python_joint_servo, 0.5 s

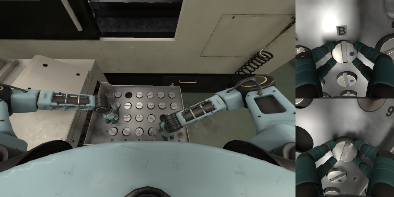R joints 71 34 -128 126 44 -65 -85, 224 -111 41, 0 0 -100, -97 -25 0, 32, tips 19 -24 131, 19 24 131, -19 24 131, -19 -24 131. L joints 77 56 -126 118 57 -54 -111, 320 228 41, 0 0 -100, 99 -10 0, 32, tips 19 23 131, 19 -25 131, -19 -25 131, -19 24 131. Torso joints 688. Base. Head 0 62. Camera 117 1 698, 47 0 -88, 0 -100 0
right.servo_j([1.235, 0.587, -2.240, 2.202, 0.768, -1.129, -1.492])
right.gripper.move(0.032)
right.move_thumb(0.019, -0.024, 0.131)
right.move_index(0.019, 0.024, 0.131)
right.move_middle(-0.019, 0.024, 0.131)
right.move_ring(-0.019, -0.024, 0.131)
left.servo_j([1.351, 0.983, -2.203, 2.057, 0.990, -0.946, -1.938])
left.gripper.move(0.032)
left.move_thumb(0.019, 0.023, 0.131)
left.move_index(0.019, -0.025, 0.131)
left.move_middle(-0.019, -0.025, 0.131)
left.move_ring(-0.019, 0.024, 0.131)
torso.move(0.688)
base.move(0.000, 0.000, 0.000)
head.move(0.000, 1.083)

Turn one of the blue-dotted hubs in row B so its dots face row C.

right.servo_j([1.282, 0.605, -2.225, 2.273, 0.797, -1.169, -1.496])
right.gripper.move(0.047)
right.move_thumb(0.019, -0.033, 0.131)
right.move_index(0.019, 0.034, 0.131)
right.move_middle(-0.019, 0.033, 0.131)
right.move_ring(-0.019, -0.034, 0.131)
left.servo_j([1.446, 1.082, -2.162, 2.183, 1.069, -1.051, -1.904])
left.gripper.move(0.048)
left.move_thumb(0.019, 0.033, 0.131)
left.move_index(0.019, -0.035, 0.131)
left.move_middle(-0.019, -0.034, 0.131)
left.move_ring(-0.019, 0.033, 0.131)
